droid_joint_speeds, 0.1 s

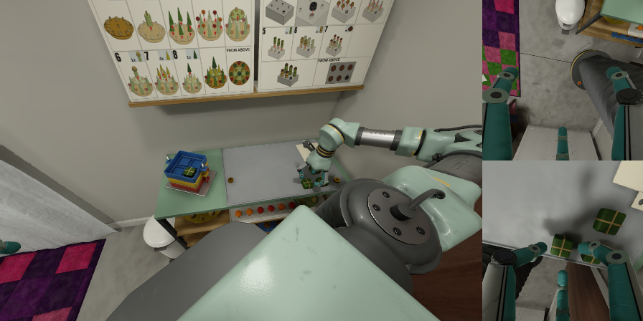R joints 96 109 -118 119 -128 85 -57, 212 -543 72, 0 0 -100, -71 -71 0, 56, tips 0 -36 146, 31 18 146, -31 18 146. L joints 112 61 -87 124 -114 128 -60, 369 287 336, 0 0 -100, 19 -98 0, 142, tips 0 82 147, 71 -41 147, -71 -41 147. Torso joints 401. Base. Head -39 48. Camera 84 -51 634, 52 -42 -74, -63 -78 0

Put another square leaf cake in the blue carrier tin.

[-0.02, -0.09, -0.30, -0.09, 0.01, -0.37, 0.21, 0.61, 0.000, 0.000, 0.000, 0.000, 0.000, 0.000, 0.000, 0.000, 0.000, 0.00, 0.00, 0.00, 0.00, 0.00, 0.00, 0.00, 0.00, 0.000, 0.000, 0.000, 0.000, 0.000, 0.000, 0.000, 0.000, 0.000, 0.000, 0.000, 0.000, 0.00, 0.00, 0.00]
